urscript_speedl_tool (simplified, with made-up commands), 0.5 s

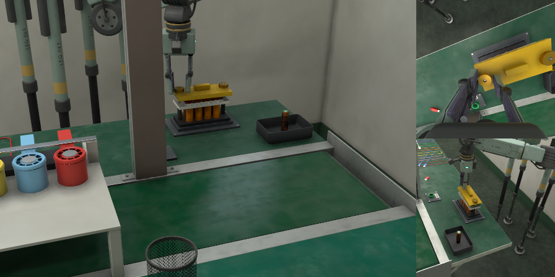R -73 509 1327, 0 100 0, 100 0 -2, 31. Camera 633, 0 45 89, 100 -1 0

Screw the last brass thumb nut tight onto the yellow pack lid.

speedl(in_tool([0.003, -0.002, 0.001, 0.00, 0.00, -2.23]), a=5)
rq_move(189)
